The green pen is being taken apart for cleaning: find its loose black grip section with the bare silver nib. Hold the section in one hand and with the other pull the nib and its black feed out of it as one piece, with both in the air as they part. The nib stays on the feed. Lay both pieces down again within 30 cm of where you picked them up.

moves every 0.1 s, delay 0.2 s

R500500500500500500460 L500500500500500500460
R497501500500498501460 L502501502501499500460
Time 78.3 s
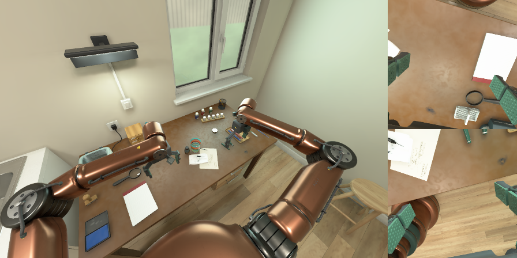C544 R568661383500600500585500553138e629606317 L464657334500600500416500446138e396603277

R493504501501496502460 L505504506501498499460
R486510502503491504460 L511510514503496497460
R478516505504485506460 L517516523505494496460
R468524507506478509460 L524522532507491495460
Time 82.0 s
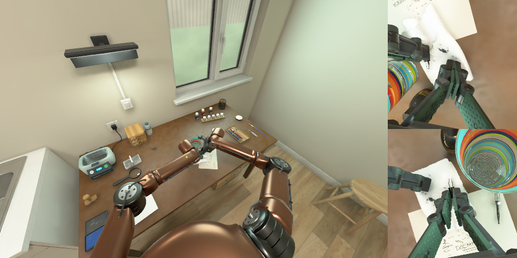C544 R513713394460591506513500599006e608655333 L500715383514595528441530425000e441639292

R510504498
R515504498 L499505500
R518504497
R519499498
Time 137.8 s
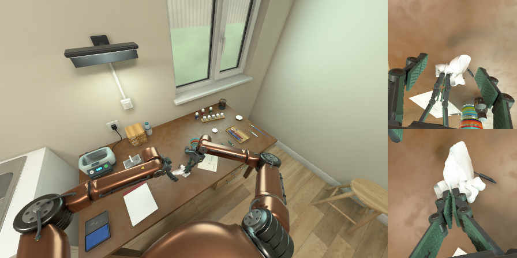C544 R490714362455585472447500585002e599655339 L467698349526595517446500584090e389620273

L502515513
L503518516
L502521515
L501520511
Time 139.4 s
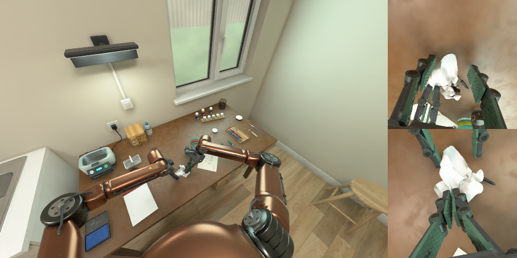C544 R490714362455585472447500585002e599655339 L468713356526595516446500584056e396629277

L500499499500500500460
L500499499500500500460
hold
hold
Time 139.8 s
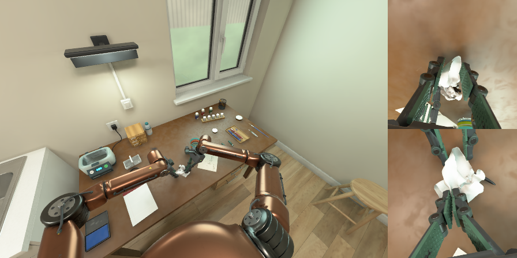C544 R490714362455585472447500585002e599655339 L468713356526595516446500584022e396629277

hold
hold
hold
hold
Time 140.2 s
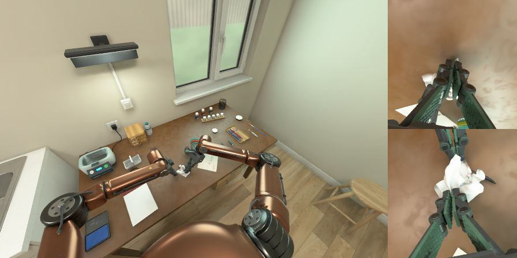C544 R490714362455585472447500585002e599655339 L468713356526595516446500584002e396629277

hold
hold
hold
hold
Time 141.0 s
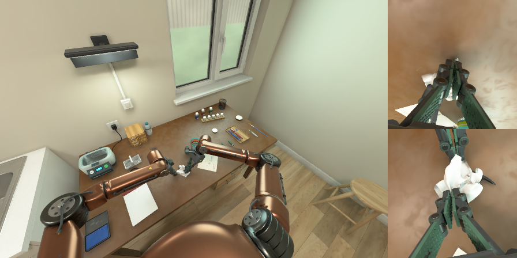C544 R490714362455585472447500585002e599655339 L468713356526595516446500584001e396629277

R500499499 L500499498
R501497497 L500498495
R502495495 L500495490
R504493493 L500494486
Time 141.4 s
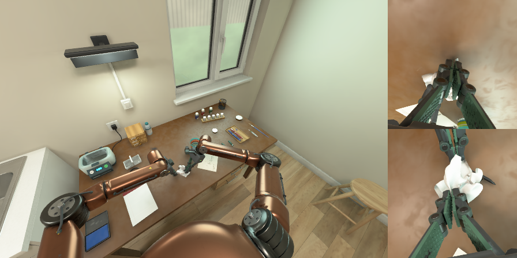C544 R490714361455585472447500585002e599655339 L468713355526595516446500584001e395629277

R505492493 L500493482
R505492492 L501493480
R505493491 L501494479
R505494491 L500495479
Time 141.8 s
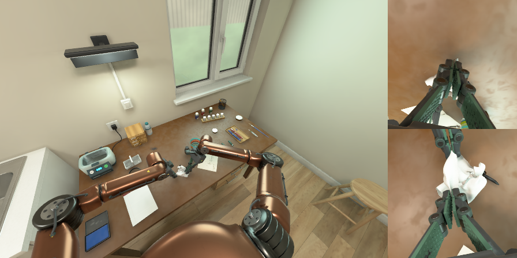C544 R491711359455585472447500585002e601653338 L469711350526595517446500584001e393628275

R506496492 L500498480
R505498492 L500499482
R505499493 L500500483
R504499494 L500500485
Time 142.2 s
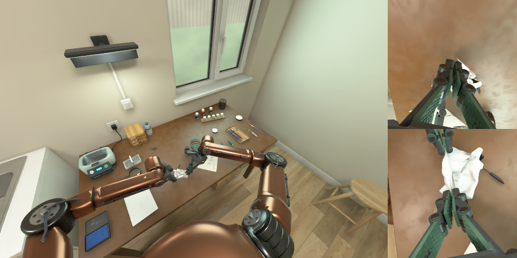C544 R493710356455585472447500585002e604651337 L469709342526595517446500584001e388627271

R504499496 L500500488e495496496
hold
hold
hold
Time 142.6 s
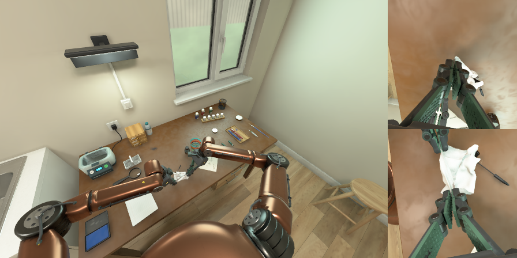C544 R494709354455585472446500584002e606651336 L470709338527595517447500584001e386627270

hold
hold
hold
hold
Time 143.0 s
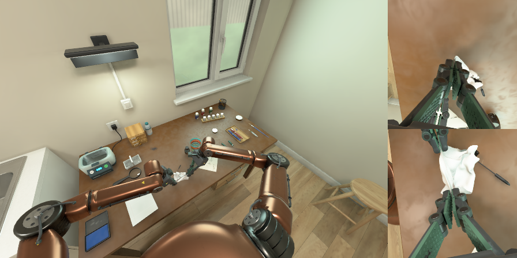C544 R494709354455585472446500584002e606651336 L470709338527595517447500585001e386626270

L497500499500500500528
hold
L499500499
hold
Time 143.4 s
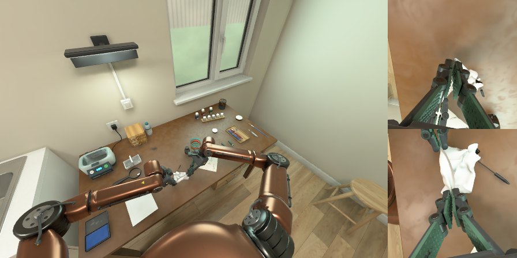C544 R495709354455585472447500585002e606651336 L469709338527595517446500584010e385626269

hold
hold
hold
L500498500
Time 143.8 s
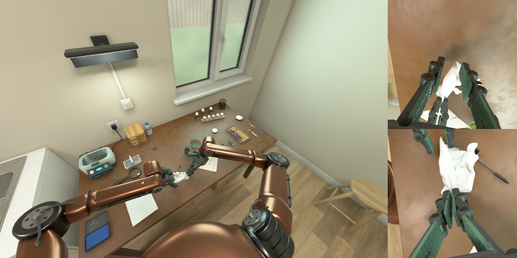C544 R495709354455585472447500585002e606651336 L469709338527595517447500585030e385626269

L500497500500500501520
R500500500 L500493500
R500501500 L500491500
R501502500 L500485500
R502504499 L501481501500501500540
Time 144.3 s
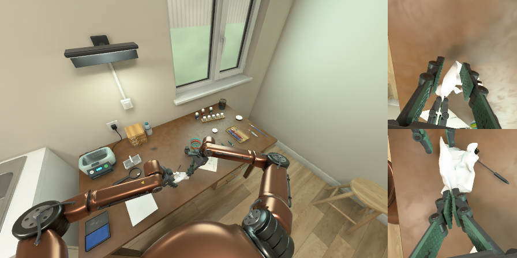C544 R495709354455585472447500585002e606651336 L469708338526595517447500585040e386625270

R502504499 L505482505500505500540
R502504500 L509489510499509501540
R502504500 L514497515499513502539
R502505500 L516502518499515502500
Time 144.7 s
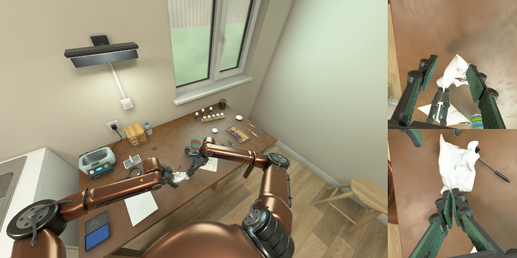C544 R495711354455585472447500585002e606651336 L470702339526595516449500586065e387621271

R502505500 L518504519499517502500
R502504500 L518505520499517502500
R502503500 L515504517500514502500
R502502500 L511503512500510502500
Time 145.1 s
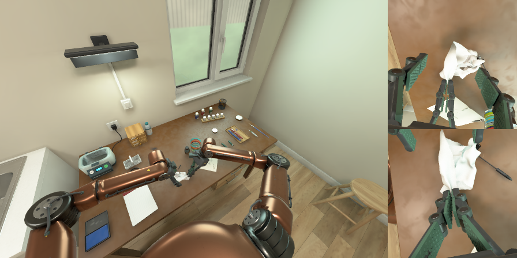C544 R496713354455585472447500585002e607652335 L476703346526596509467500594099e397622279

R501501499 L506501507
hold
hold
R500500500 L500500499500500500500
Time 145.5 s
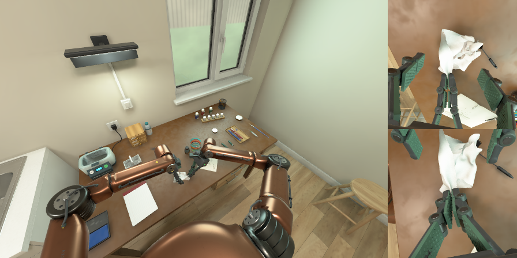C544 R496713354455585472447500585002e607652335 L479704350526597505478500598100e402623282

hold
hold
hold
hold
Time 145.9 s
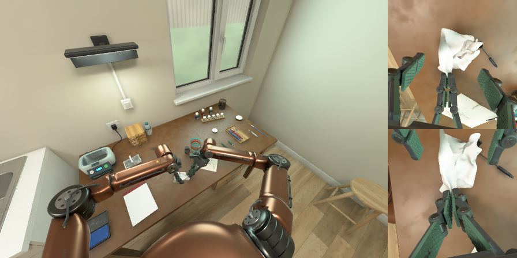C544 R496713354455585472447500585002e607652335 L480704350525597505479500598100e402623282

hold
hold
L502504500500500500492
L505509501
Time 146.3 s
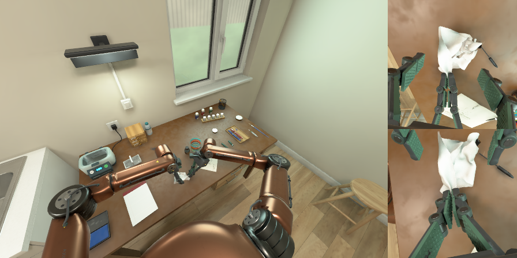C544 R496713354455585472447500585002e607652335 L480704350525597505479500598100e402623282

L509516501
L511519502e511509505
L509520501e510509504
L506518501501500500500
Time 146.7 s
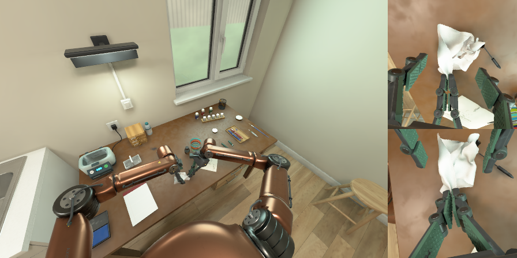C544 R496713354455585472447500585002e607652335 L482709350525597505479501598092e405626283

L502514500
L500510500
hold
L499501499500500500483
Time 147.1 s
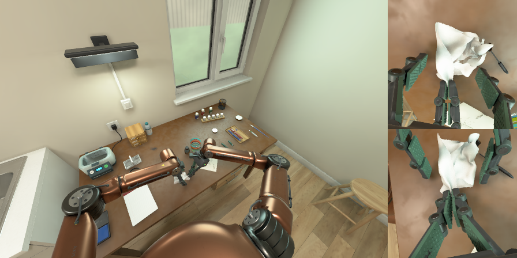C544 R496714354455585472447500585002e607652335 L484715351525597505479500598092e407629284

L500498499
L499498499500500500468
L500498500
hold
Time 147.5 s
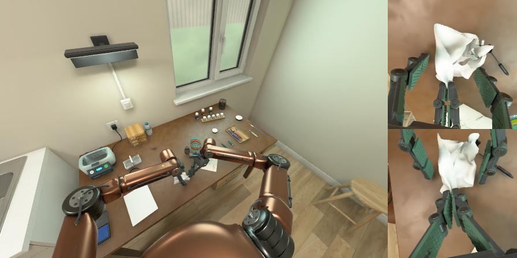C544 R496714354455585472447500585002e607652335 L483715351525597505479500598079e407629284

L500499500
hold
hold
L500499500500500500490
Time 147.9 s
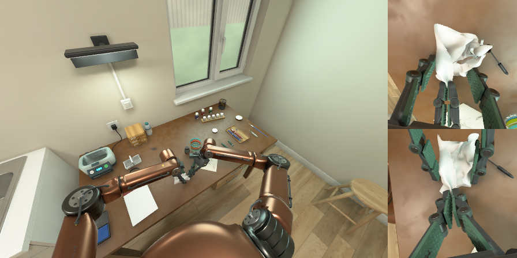C544 R496714354455585472447500585002e607652335 L483715351525597505479500598060e407629284

L500500500500500500490
L500500500500500500490
L500500499500500500490
hold
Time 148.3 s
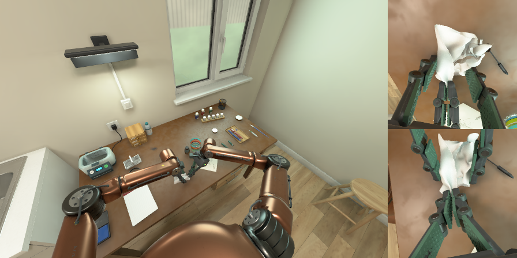C544 R496714354455585472447500585002e607652335 L483715351525597505479500598049e407629284

hold
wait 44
L500500500500500500490
L500500500500500500490
L500500500500500500490
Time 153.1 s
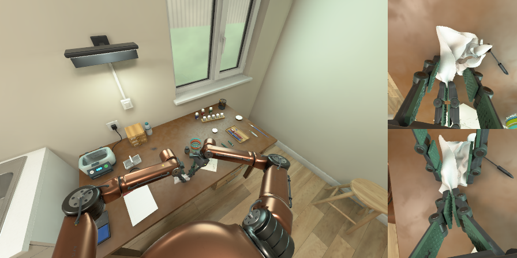C544 R496714354455585472447500585002e607652335 L483715351525597505479500598045e407629284

L500500499500500500491
hold
hold
L500500500
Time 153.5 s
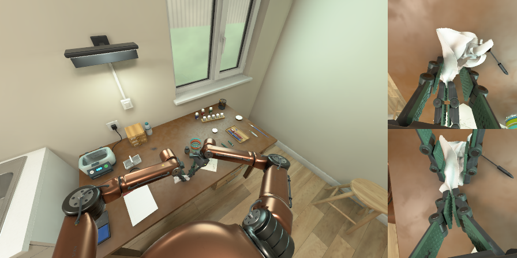C544 R496714354455585472447500585002e607652335 L483715351525597505479500598028e407629284

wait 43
L500500500500500500490
L500501500500500500490
L500501500500500500490
L500501499500500500490
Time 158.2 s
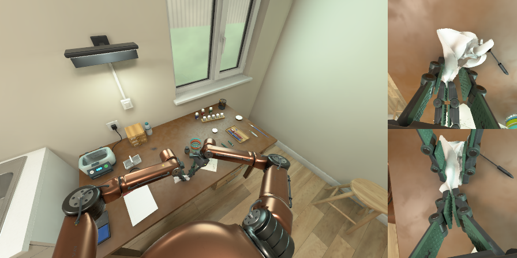C544 R496714354455585472447500585002e607652335 L483715351525597505479500598025e407629284

L500501499500500500491
hold
L500500500500500500497
hold
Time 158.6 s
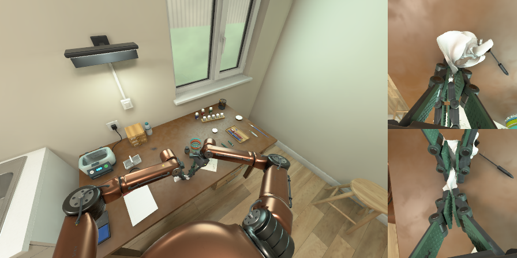C544 R496714354455585472447500585002e607652335 L484715351525597505479500598009e407629284

hold
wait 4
R503499500
R506498501
R510497502
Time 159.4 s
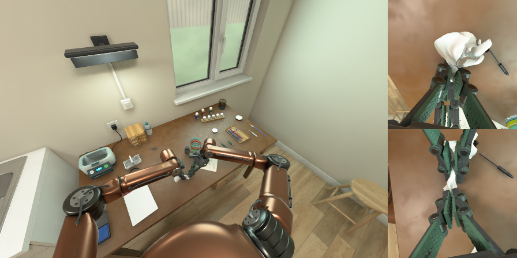C544 R496714354455585472447500585002e607652335 L484715351525597505479500598006e407629284

R513497503
R516497503
R518496504
R520496504
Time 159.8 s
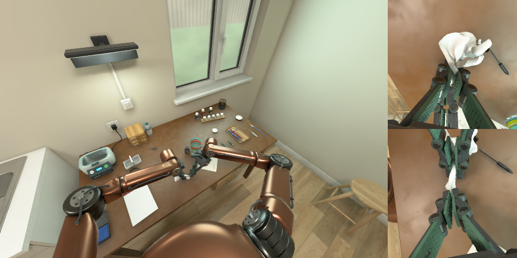C544 R500713355455585472447500585002e610649333 L484715351525597505479500598005e407629284

R520495505
R521496505
R521495505
R521495505
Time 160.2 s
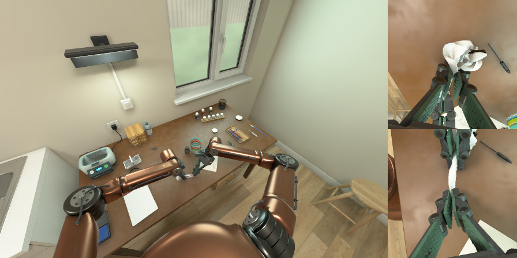C544 R506711356455585472447499585002e614646331 L485715351526596505479500598005e407630284

R521495505
R521495506
R522496506
R523495506
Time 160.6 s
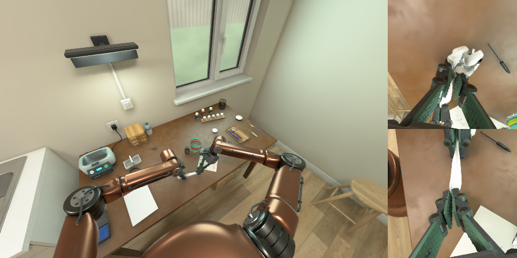C544 R512710358454585472447499585002e618641329 L485715351526596505479500598005e408630284

R522495505 L496500499
R522495505e509482495
R518496504
R517496504
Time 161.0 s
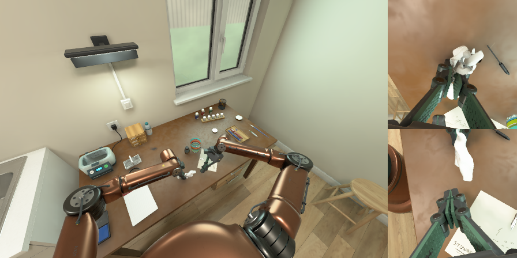C544 R520708360455585472447499585000e622636326 L483715351525597505479500598005e407629284

R512497503
hold
hold
hold
